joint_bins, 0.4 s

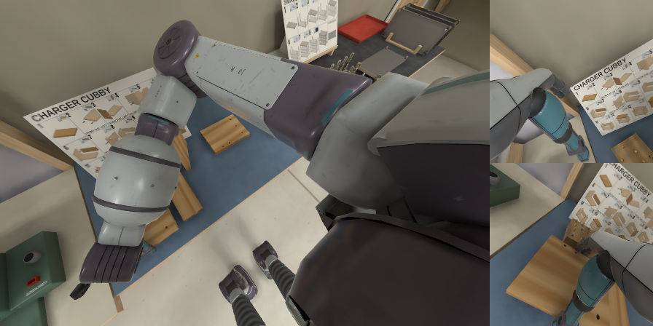R joints 105 -1 -118 119 -142 95 -49, 438 197 812, 2 0 -100, 100 -2 2, 119, tips 22 -26 145, 30 140 147, 6 140 148. L joints 70 36 -18 117 40 -110 32, 710 260 1134, 0 0 -100, -100 0 0, 119, tips 22 14 152, 30 -130 154, 6 -130 154. Torso joints 474. Base. Head -39 62. Camera 169 -40 1416, 36 -29 -89, -63 -78 0

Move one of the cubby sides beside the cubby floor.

121 125 136 134 138 154 149 255 128 131 129 128 126 129 128 127 129 128 128 128 128 128 128 128 255 128 128 128 128 128 128 128 128 128 128 128 128 128 128 128
